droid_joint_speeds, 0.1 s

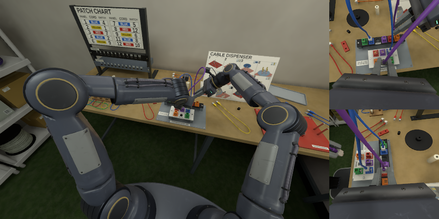R joints 1 57 20 45 3 76 -80, 647 -38 112, 1 65 -76, 100 -2 0, 16. L joints -14 25 24 101 -59 47 54, 519 28 145, 57 -9 -81, -22 -97 -5, 16. Torso joints 440. Base. Camera 52 17 594, 66 15 -73, 22 -97 0

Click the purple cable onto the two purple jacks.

[-0.12, 0.20, -0.01, -0.07, -0.02, -0.11, 0.02, 1.00, -0.26, 0.11, -0.19, -0.07, -0.27, 0.16, 0.78, 1.00, 0.000, 0.000, 0.000, 0.00]
